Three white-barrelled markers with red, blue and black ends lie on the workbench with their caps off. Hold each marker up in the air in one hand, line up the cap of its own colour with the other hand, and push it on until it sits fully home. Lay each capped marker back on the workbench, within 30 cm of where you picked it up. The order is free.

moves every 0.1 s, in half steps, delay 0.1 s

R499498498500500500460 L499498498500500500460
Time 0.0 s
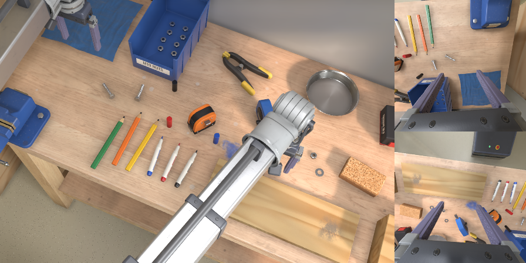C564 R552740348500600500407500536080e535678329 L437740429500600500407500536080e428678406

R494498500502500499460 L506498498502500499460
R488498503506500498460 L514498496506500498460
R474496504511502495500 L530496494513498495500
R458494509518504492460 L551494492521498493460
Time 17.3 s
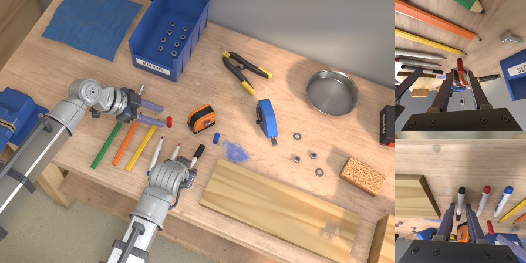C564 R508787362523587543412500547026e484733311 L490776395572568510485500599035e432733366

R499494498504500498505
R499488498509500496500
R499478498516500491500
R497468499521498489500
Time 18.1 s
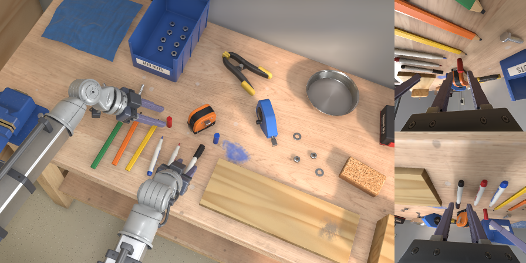C564 R505778362531572562410500544031e476733300 L490776395572568510485500599035e432733366

R446510516495488504500
R463508511495492504500
hold
R494500500
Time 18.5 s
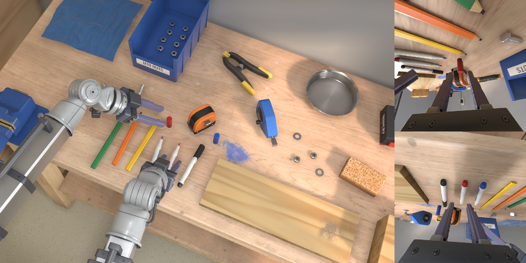C564 R495780365525574562407500537031e472733302 L490776395572568510485500599035e432733366

hold
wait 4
R502498499
hold
hold
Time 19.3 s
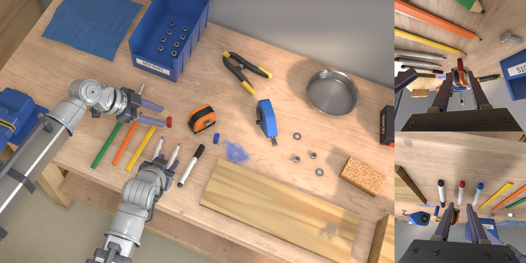C564 R495780365525575562407500537031e473733302 L490776395572568510485500599035e432733366

hold
R501502502498500501500 L504504500502500504500
R501508502494500502500 L512512502499500509500
R502518504487500505500 L518524501498500516500
R502526504482500508500 L520534502497500523500
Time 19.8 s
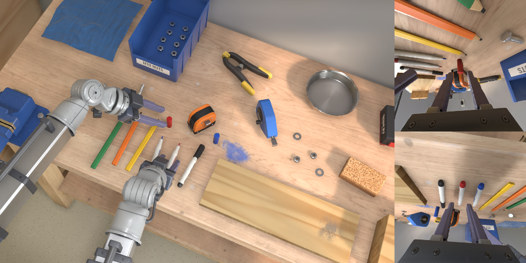C564 R496781365524577560407500537031e474733305 L492778395569571510485500599035e437733367

R502530504477500507500 L519536503496500526500
R501528502477500507500 L514534503496500526500
R498520501482500508500 L507524501498500520500
R500512500489500505500 L502514499499500513500
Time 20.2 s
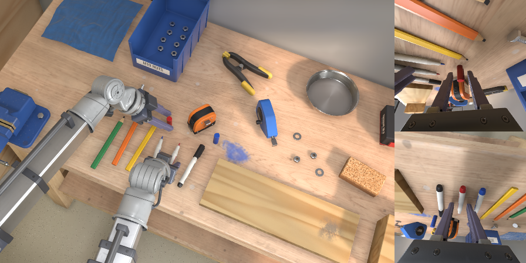C564 R496787366519586547407500537031e477733313 L495785396555583508485500599035e447733370

R499504498494500502500
hold
hold
R500498500500500500469 L500498500500500500464
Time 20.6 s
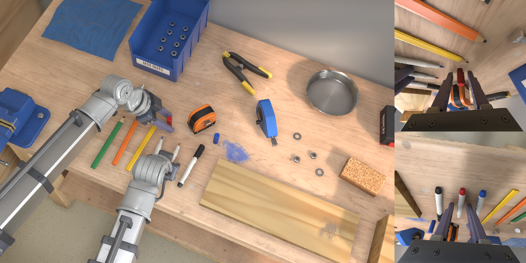C564 R496788366517588544407500537031e477733315 L495786396552585508485500599035e449733370

hold
hold
hold
hold
hold
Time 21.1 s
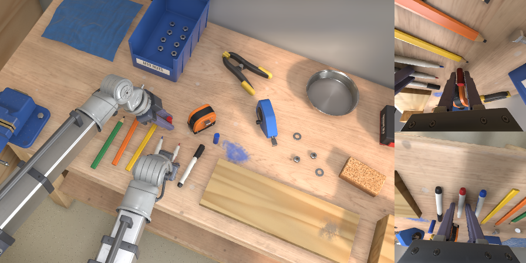C564 R496788366517588543407500537015e477733315 L495786396551585508485500599017e449733370

hold
hold
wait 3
R500494500504500498500 L499496498499500498500
R500490500509500496500 L499490498500500494500
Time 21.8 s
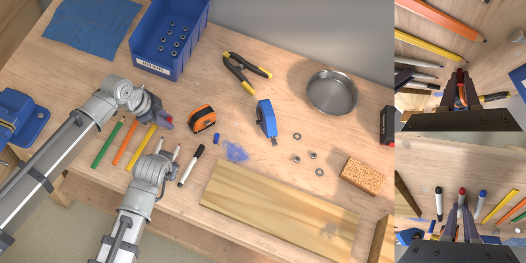C564 R496788366518588544407500537012e477733314 L495786396552585508485500599016e449733370

R500478500517500493500 L500482500499502487500
R502468499522498491500 L502476499499502481500
R508460499527494487500 L504470498491502478500
R515456500526490485500 L507466497482504477500
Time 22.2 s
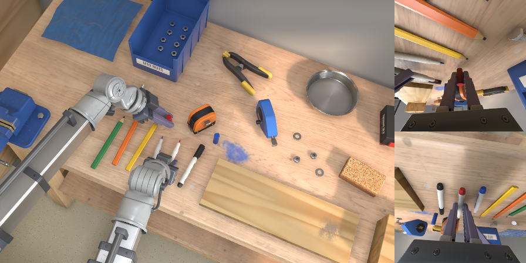C564 R497782366522579557407501536012e475733306 L496782395562578505487505599016e444733371

R520460502522488484500 L508468499474506478500
R523468503515486485500 L510470498469508483500
R525472503512486486500 L510472498467510488500
R525474503512484486500 L511470495465510489500
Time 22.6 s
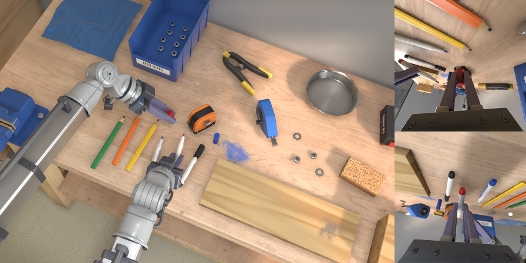C564 R502776367524568569404507526012e478733300 L498776395571569485494527596016e441733382

R527476502509484485500 L513466495466508490500
R526476500509484485500 L514462496466508490500
R528476499509486485500 L517460495464510491500
R529476501509484485500 L523458493465510493500
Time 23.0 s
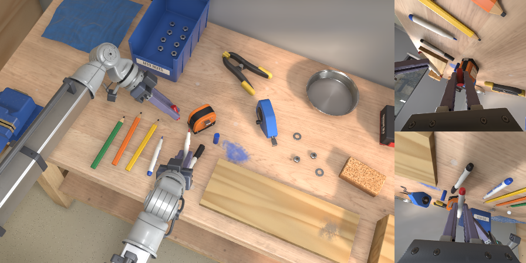C564 R507771367522561576403516516012e483733296 L501769394574557464502551586016e443733394

R530478500507484486500 L528456490465510493500
R532480500507484486500 L532454489465510495500
R530480500507484486500 L536452487464512496500
R531480502507482486500 L538450487464512498500
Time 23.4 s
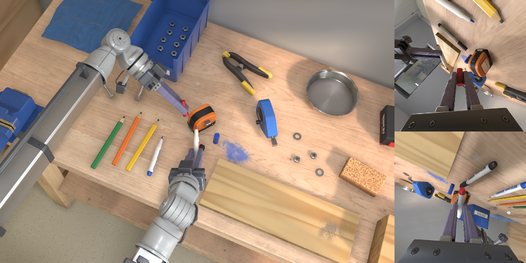C564 R515767367518554582404526504012e490733294 L509759392571541443511573567016e451733404

R528482504507484486500 L536454487469510498500
R524482505508486488500 L533458486473508498500
R515482509508490492500 L525470483482506499500
R507486512507496495500 L518484482491504499500
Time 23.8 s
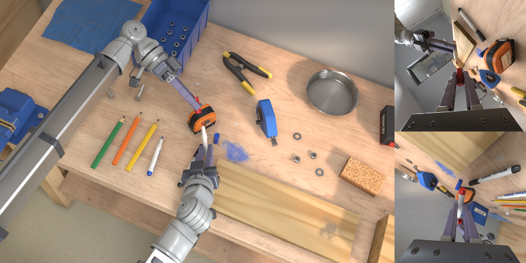C564 R519764368514549586405532497012e496733294 L515752389569530434515583554016e459733409

R500490511504498498500 L508492488
L502496495
hold
R499498498
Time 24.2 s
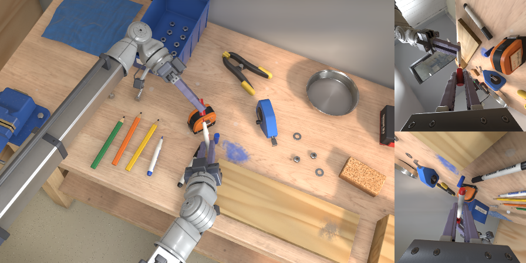C564 R520763370513548587406533496012e497733295 L516752388568529433515584553016e461733408

hold
R499498498
L497498499
R498498501 L498500496501502502500
R497498503 L500504494503502501500
R497496508502502499500 L501504491
R496492510503502501500 L500504489503500501500
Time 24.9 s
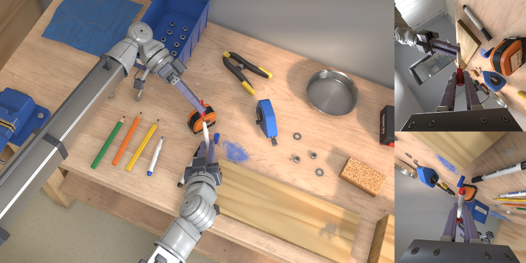C564 R519763371514547587406533497012e496733296 L516752387567531433515583553016e461733407

R494492511503500503500 L501504487503500501500
R496490512504500500500 L503504486504500500500
R496490512504500500500 L503506486504500500500
R496490512504498500500 L503504486503502501500
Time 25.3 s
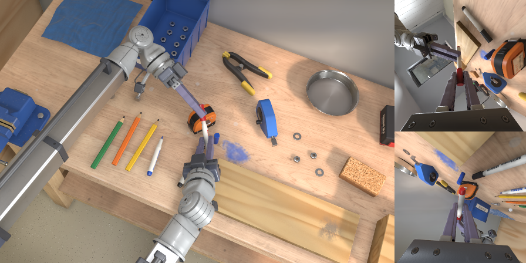C564 R518761373514545588405532498012e496733297 L517754384567533434515582556016e462733404

R496490512504498500500 L503504486501502502500
R496486517506498500500 L505504481502502504500
R495484519507498501500 L507506475
R493482520 L507506471502504504500
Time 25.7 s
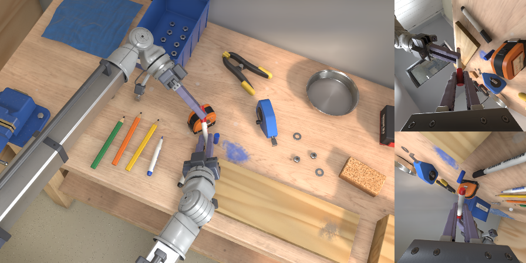C564 R518761374513545588405532497012e497733298 L517754384568534435514581556016e461733404

R493482520509498501500
R494480522 L509506470502506504500
L509506470
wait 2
R495484515507498501500 L506504474502504504500
R498488510504500500500 L505502481501504502500
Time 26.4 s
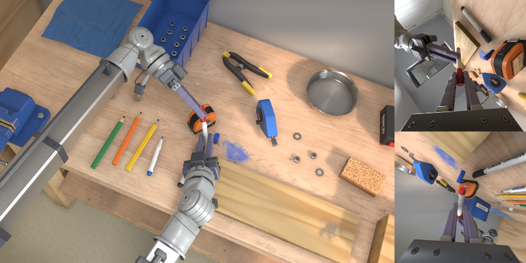C564 R518761374513545588405532497012e496733298 L517754384568534434514582556016e461733404

R500492504503500501500 L502500488
R500496500500500500500 L500498496500502500500
R500498496 L499496498
R500500496 L498494501497500499500
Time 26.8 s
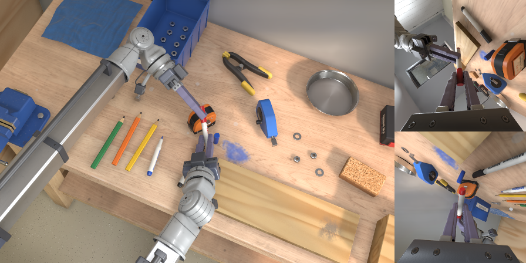C564 R518761374513545588405532498012e496733297 L517754384567533434515582556016e462733404

R500500496
hold
hold
L496496502500500500512
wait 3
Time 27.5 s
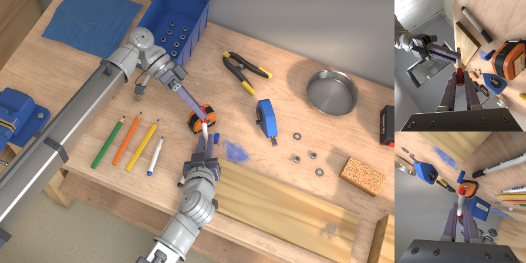C564 R518761373513545588405532498012e497733297 L517754384567533434514582556019e461733404

hold
L500496500
R500502494498502501500 L495496504499500498503
R502506484496502500500 L488494512497498499500
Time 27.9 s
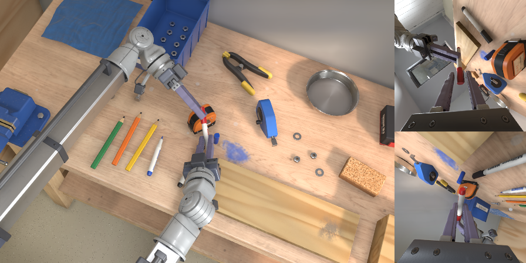C564 R519762373513546588405532498012e496733297 L517754385567533434515582556031e461733405

R507514475492504501500 L470498517498490501500
R509520470489508505500 L448506520503482503500
R506524474488512507500 L430516514509474505500
R500524478487514510500 L424526505514468507500
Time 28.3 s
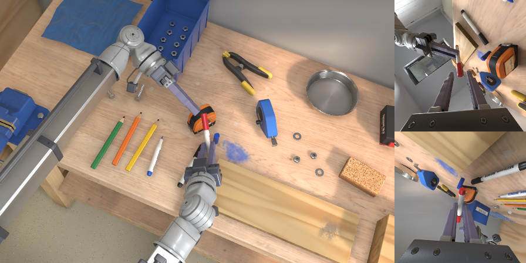C564 R520765368516551584405530500012e496733294 L509755388573534440508581557031e449733402

R493520488489514511500 L429530497515466509500
R484514494494514511500 L442532490515468511500
R478510498496512510500 L452534488516468513500
R470508502497510508500 L459536485519470514500
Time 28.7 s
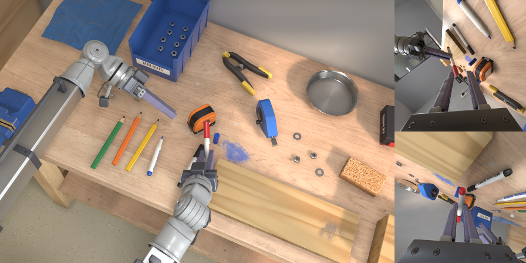C564 R518769366520558579403521509012e492733295 L494762387582547467485574566031e432733385

R467508505497510508500 L463536483519470514500
R464508506497510508500 L466534482518470516500
R464508506498510510500 L467532479518468516500
R465508504498510510500 L467528479518470516500
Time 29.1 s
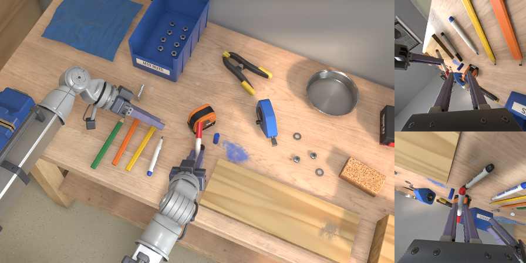C564 R511771367522561576403517515012e485733297 L487769384581557489465563569031e425733366

R467510503495510509500 L466526480518470516500
R470510502495510509500 L464524482518470516500
R473512503495510509500 L462520481518470516500
R475512502493510509500 L462516481518470516500
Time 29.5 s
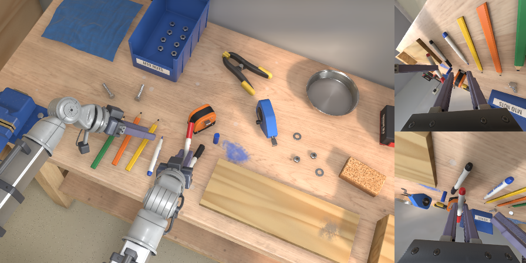C564 R505774368524565572403511522012e479733300 L480774379574566514443549566031e421733346

R477514503493510509500 L463516483518470516500
R482514503494512511500 L462514481517470519500
R485516506492512512500 L462510481517472519500
R488516507491510510500 L464506482517472519500
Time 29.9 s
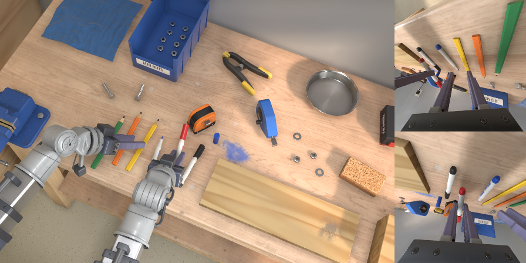C564 R500777368525570567405505530012e476733303 L472778376559571538424533557031e421733329

R492518506489508509500 L464504482514470518500
R493524505485508511500 L464500480515470520500
R496528506481506512500 L467498483514472518500
R498530505477504512500 L470496486511474517500
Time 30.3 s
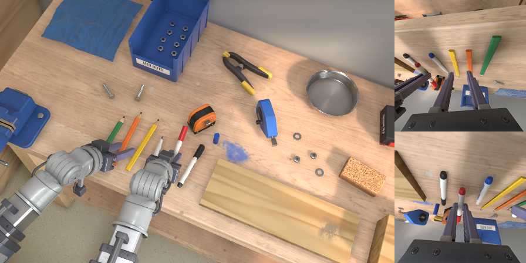C564 R499782370523578559407501536012e477733310 L464778371539573556411516542031e424733316

R499526503478502509500 L476494488510480513500
R498518501483502507500 L482494492506486510500
R497510499491502504514 L490498496504492505500
hold
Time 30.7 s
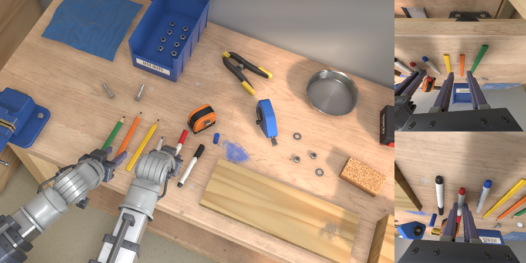C564 R498787370519586547407500538012e479733317 L460778369525572565405505530031e426733311

R500500500
hold
hold
R500498500
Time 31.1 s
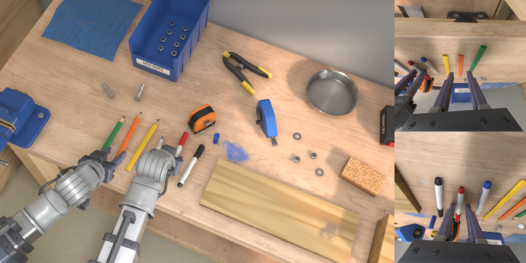C564 R498787370519586547407500538026e479733317 L460778369525572565405505530031e426733311

hold
hold
hold
R500494500504498498510 L503498501
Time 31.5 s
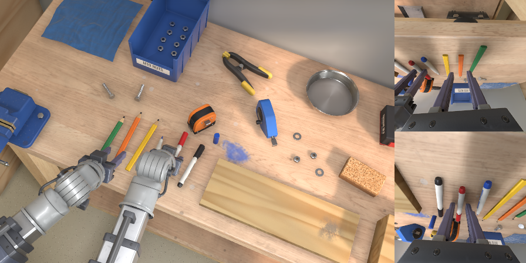C564 R498787370519586547407500538026e479733317 L460778369525572565405505530031e426733311

R501488502509498496500 L506498500501500502500
R502478504517494495500 L513500499
R503470507523490493500 L517500499
R509464511525484492500 L522500500498500501500
